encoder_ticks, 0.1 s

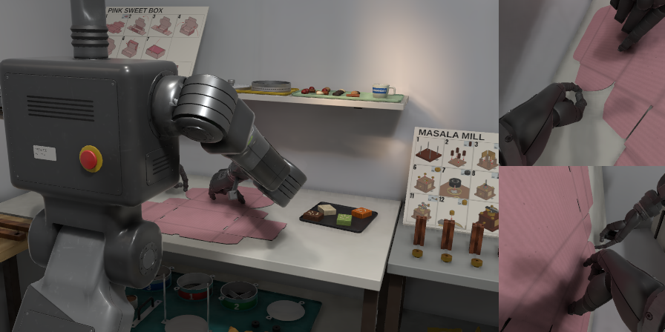R joints 51 14 -60 61 67 -36 -76, 619 3 13, 62 2 -78, -3 100 1, 60, tips 11 -5 124, 12 96 125, 6 44 73, -10 41 64, -21 39 58. L joints 66 32 -82 69 48 -51 24, 614 213 16, 0 22 -98, -94 33 8, 0, tips 32 -78 94, 27 -111 121, 5 -40 64, -10 -37 59, -22 -38 54. Torso joints 372. Base. Camera -773 -611 536, 90 35 -26, 37 -93 2
2632,2203,1360,2743,2808,1635,1187,60,11,-5,124,12,96,125,6,44,73,-10,41,64,-21,39,58,2795,2414,1118,2832,2593,1466,2325,0,32,-78,94,27,-111,121,5,-40,64,-10,-37,59,-22,-38,54,372,0,0,2048

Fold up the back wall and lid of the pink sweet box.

2631,2201,1359,2735,2813,1633,1180,59,15,-4,124,14,97,125,6,44,73,-10,41,64,-21,39,59,2767,2438,1162,2799,2729,1542,2229,0,32,-78,94,30,-109,121,5,-40,64,-10,-37,60,-22,-38,54,372,0,0,2048
